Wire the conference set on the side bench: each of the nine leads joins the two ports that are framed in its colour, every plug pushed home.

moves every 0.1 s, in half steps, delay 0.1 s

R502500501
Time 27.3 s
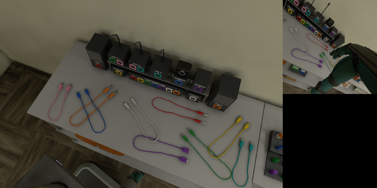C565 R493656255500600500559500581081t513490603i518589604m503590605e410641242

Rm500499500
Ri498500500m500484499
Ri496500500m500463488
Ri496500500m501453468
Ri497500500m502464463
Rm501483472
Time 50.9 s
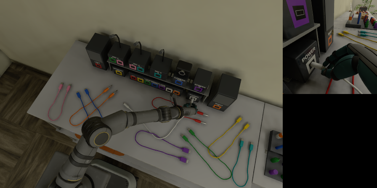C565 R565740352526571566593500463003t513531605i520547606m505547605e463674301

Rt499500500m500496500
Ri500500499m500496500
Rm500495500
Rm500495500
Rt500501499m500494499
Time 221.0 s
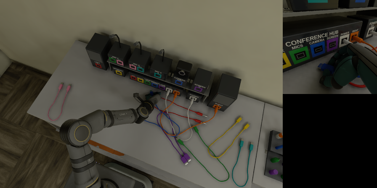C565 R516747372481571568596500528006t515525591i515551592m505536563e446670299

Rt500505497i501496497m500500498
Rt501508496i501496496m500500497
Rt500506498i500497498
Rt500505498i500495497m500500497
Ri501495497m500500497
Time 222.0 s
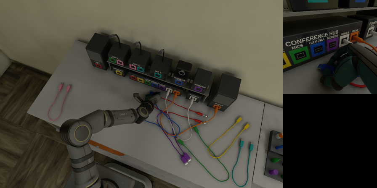C565 R516747372481571568596500528005t515525590i516550592m505537556e446670299

R500484497i501493496m500500498
R498470494500504500500t501508497i502491496m500501498
R496460488500508500500
R492460479498520501500
R489468476497534500500
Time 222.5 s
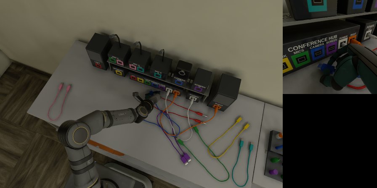C565 R515742371483571568597500525005t515525590i517549592m505538553e445664295

R490484483496550501500
R494496495494562499500t501510496i501490494
R500504507493566500500t501512495i501489493
R502506516493564500500t502513494i501487492
R507508522496552501500t502515493i500486491
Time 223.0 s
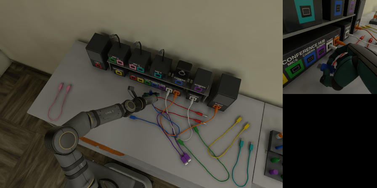C565 R515739369511574567599500483005t515526591i520549592m505538553e435668293

R510508527497538500500t502514493i499487491
R511508524498520501500t502510496i502491495m500500499
R508504521t501508496i502492496
R506502511
R504500505500500500500i500492495
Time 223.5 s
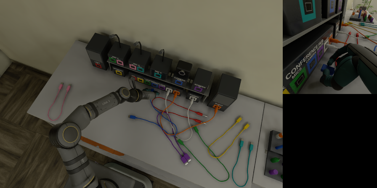C565 R517741374525575561593500463005t515525591i517549592m505538552e437673298

R503500500
hold
hold
R504498502495502504500
R504496505489502506500e528484501
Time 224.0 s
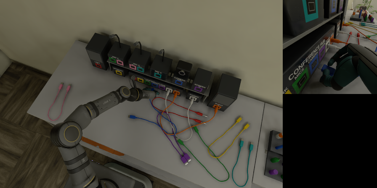C565 R517741374525575561593500462006t515525591i515549592m505538552e437673298

R504494505486504508500
R505494504488504507500
R505496506492502506500
R505498506
R503498508
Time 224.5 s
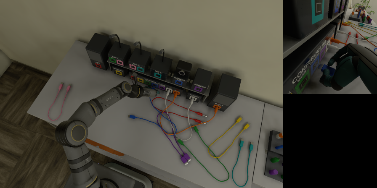C565 R518740375522581554592501460006t515525591i515549592m505538552e443671299

R505498506
R506500508
R506500508
R505500506
R503498508e496510505
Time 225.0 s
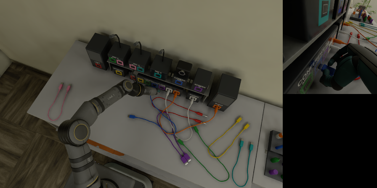C565 R518740377522581554592501460006t515525591i515549592m505538552e444671300

Rt501510495i502491495m500500501
Rt501512494i502489494
Rt502514493i502488493
Rt502516492i503486492
Rt503517491i503485490
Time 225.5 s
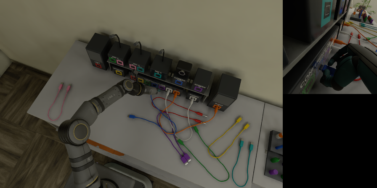C565 R519740378522581554592501460005t514526591i518549592m505538553e444672301

Rt504517491i501484489
hold
hold
R501500502501508502500
R502500503501514502500
